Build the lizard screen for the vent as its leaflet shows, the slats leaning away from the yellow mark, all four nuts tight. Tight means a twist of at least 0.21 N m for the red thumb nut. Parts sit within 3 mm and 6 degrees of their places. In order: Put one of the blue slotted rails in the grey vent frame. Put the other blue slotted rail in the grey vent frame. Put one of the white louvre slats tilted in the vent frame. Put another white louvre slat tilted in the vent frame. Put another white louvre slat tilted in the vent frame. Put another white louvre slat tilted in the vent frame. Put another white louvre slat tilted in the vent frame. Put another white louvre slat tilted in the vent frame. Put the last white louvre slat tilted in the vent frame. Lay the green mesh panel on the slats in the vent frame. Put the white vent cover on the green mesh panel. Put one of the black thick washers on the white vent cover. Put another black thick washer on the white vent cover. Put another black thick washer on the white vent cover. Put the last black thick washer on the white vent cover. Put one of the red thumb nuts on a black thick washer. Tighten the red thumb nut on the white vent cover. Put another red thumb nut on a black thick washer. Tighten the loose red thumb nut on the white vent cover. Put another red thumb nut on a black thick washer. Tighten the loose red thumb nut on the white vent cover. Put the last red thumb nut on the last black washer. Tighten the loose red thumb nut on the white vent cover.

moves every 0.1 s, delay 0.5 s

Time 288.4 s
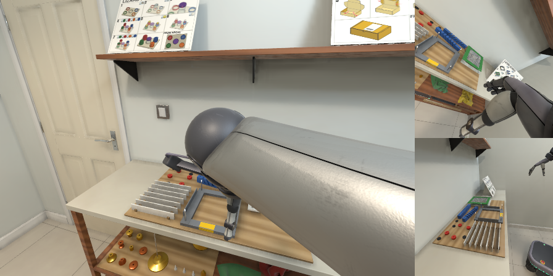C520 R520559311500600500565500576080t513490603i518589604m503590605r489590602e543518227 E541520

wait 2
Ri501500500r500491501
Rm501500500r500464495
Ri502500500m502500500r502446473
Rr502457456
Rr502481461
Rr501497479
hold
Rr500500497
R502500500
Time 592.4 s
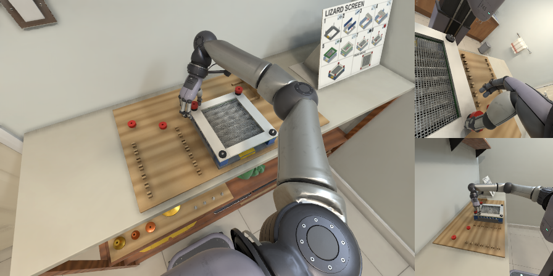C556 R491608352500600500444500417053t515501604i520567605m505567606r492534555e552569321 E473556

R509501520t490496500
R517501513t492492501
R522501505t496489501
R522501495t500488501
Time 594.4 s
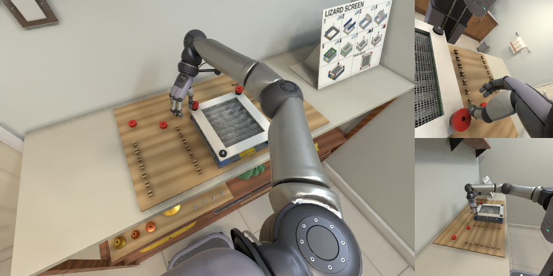C556 R485607356500600500444500417033t520522604i520567605m505567606r492534555e545568324 E473556

Rt505499501
Rt505504500
Rt503505500
hold
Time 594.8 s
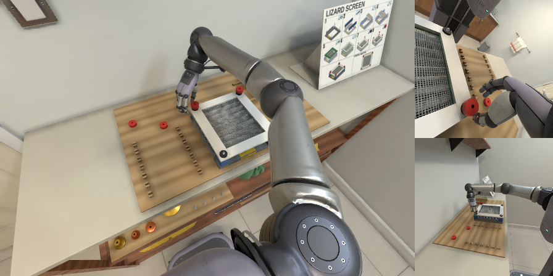C556 R491608359500600500445500417044t505511604i520567605m505567606r492534555e546568323 E473556

hold
Rt501504500i500496500m500495499
Rt500505500i500495500m500494499
Rt500505500i500495500
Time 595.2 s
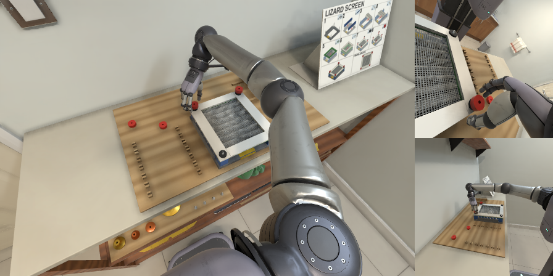C556 R492608361500600500445500417046t512509604i520567605m505567606r492534555e545567323 E473556

Rt500504500i500495500m500495500
Rt500504500i500495500m500496500
Rt500504500i500495500m500496500
Rt500504500i500495500m500496500
Rt500504500i500495500m500496500
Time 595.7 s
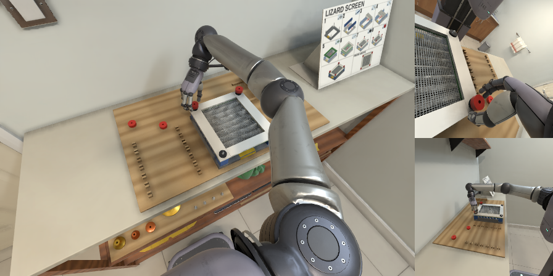C556 R492608361500600500444500417036t512514604i520564605m505562605r492534555e545567323 E473556

Rt500504500i500499500m500496500
Rt500504499i499497499m500499499
Rt501512497i498494498m500495498r500500498
Rt502520494i498490497m500492496
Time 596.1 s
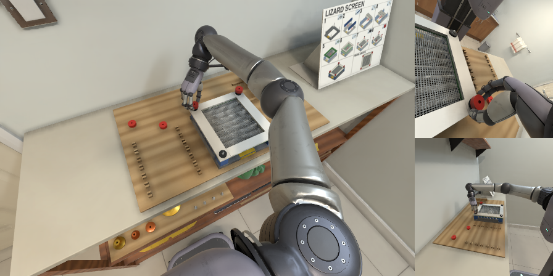C556 R492608361500600500444500417027t513518604i520558605m505558605r492534555e545567323 E473556

Rt502520494i499489497m500491497r500500497
R500499498t503520494i499488497m499490497
R500499498500504500500r500500498
R501499498500523500500r500500498
R500499499500545500500r500500498e548504490
R501499499500563500500
R500499499500571500500r500500498
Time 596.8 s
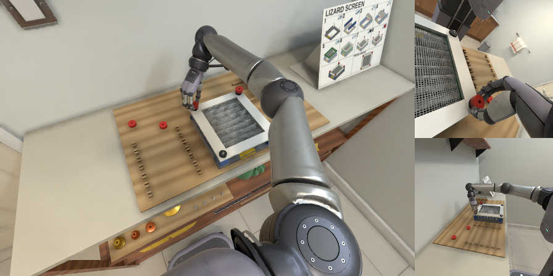C556 R492608361500600500444500417021t512522604i520556605m505556605r492534553e545567323 E473556

R500499499500575501500e559497476
R500499499500572501500
R500499499500553503500r500501498
hold
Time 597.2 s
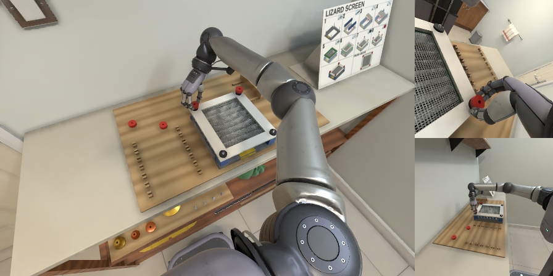C556 R492608361501600500418501442021t512521604i521555605m504555605r492534550e556568321 E473556

R499499498500513502500
hold
Rr500501499
hold
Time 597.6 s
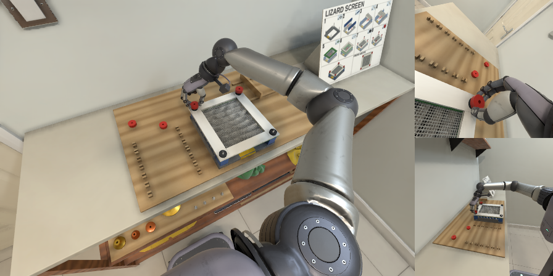C556 R492608362502600500400502508021t512522604i521555606m504555605r492534549e570567315 E473556

hold
hold
hold
hold
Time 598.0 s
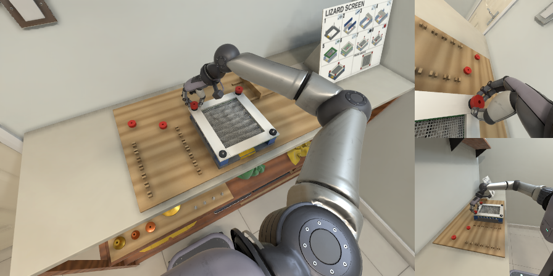C556 R492608361499600500403499525021t512521604i521555606m504555605r492535547e574566312 E473556

hold
R500499499500520499500
R500499499500539499500
R500499499501542500500
R500499499501529501500
hold
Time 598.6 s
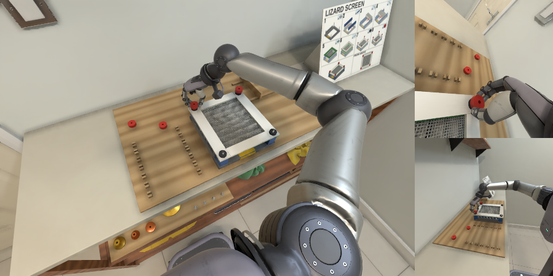C556 R492608361499600500403499525021t512521604i521555606m504555605r492536546e574566312 E473556

hold
R499499499
hold
hold
